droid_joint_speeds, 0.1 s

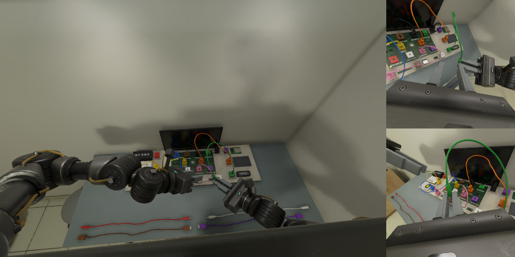R joints -1 48 -71 126 28 -20 19, 338 -122 197, 70 61 -37, 65 -76 -2, 10. L joints 51 27 -93 130 -28 -54 109, 349 -34 253, 32 -68 -66, -62 -68 39, 34. Torso joints 918. Base. Head -5 52. Camera 125 -6 827, 61 -5 -79, -9 -100 0

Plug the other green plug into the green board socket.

[-0.01, -0.01, -0.01, -0.04, 0.01, 0.03, 0.00, 1.00, 0.32, -0.38, -0.08, -0.55, -0.31, 0.96, 0.49, 0.69, 0.012, 0.000, 0.000, 0.00, 0.00, 0.00]
